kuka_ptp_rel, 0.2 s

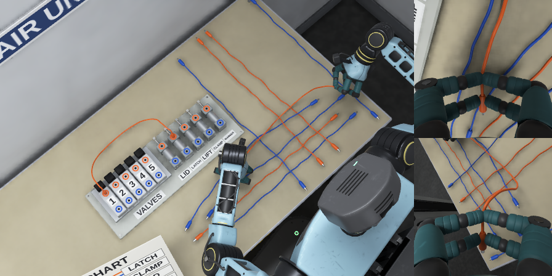R joints -42 54 49 112 101 -99 49, 300 -404 182, 6 57 -82, 67 -63 -39, 0, tips 19 -5 107, 19 6 109, -19 9 107, -19 -10 107. L joints 37 6 -62 83 35 -96 80, 412 -24 17, 0 -1 -100, -94 -34 0, 0, tips 19 5 107, 19 -6 108, -19 -10 108, -19 10 108. Torso joints 812. Base. Camera 133 336 1703, 24 -22 -94, -77 -64 -4

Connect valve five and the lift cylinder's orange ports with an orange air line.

R: PTP_REL {A1 0.67, A2 0.59, A3 0.23, A4 0.80, A5 0.11, A6 0.69, A7 2.61}
L: PTP_REL {A1 0.36, A2 1.49, A3 1.83, A4 3.66, A5 0.72, A6 -2.12, A7 1.15}
